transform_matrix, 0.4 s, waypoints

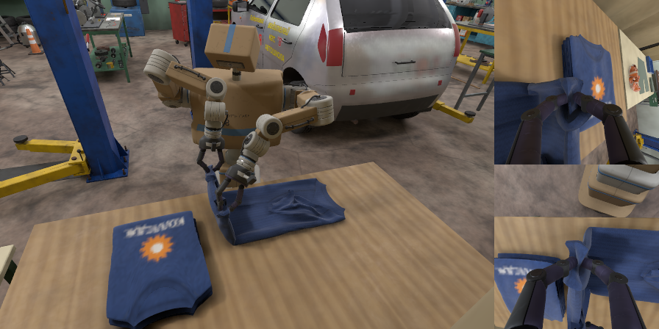R 370 -92 941, 9 -12 -99, -26 96 -14, 1, tips 0 -6 143, 0 11 143. L 568 -32 941, 57 -47 -68, 20 -72 67, 3, tips 0 2 144, 0 -17 144. Base. Camera 1198 40 1574, -81 1 -59, 0 100 2
right matrix: -0.961 -0.262 0.086 0.370 -0.271 0.955 -0.120 -0.092 -0.051 -0.138 -0.989 0.941; gripper: 0.001; thumb: 0.000 -0.006 0.143; index: 0.000 0.011 0.143
left matrix: 0.795 0.204 0.571 0.568 0.519 -0.716 -0.467 -0.032 0.314 0.668 -0.675 0.941; gripper: 0.003; thumb: 0.000 0.002 0.144; index: 0.000 -0.017 0.144
base: 0.000 0.000 0.000

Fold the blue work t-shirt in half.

right matrix: -0.961 -0.262 0.087 0.370 -0.271 0.955 -0.121 -0.092 -0.051 -0.140 -0.989 0.941; gripper: 0.000; thumb: 0.000 0.016 0.129; index: 0.000 -0.022 0.123
left matrix: 0.795 0.203 0.571 0.568 0.519 -0.715 -0.468 -0.032 0.313 0.669 -0.674 0.941; gripper: 0.000; thumb: 0.000 -0.022 0.128; index: 0.000 0.017 0.125
base: -0.028 0.106 0.000
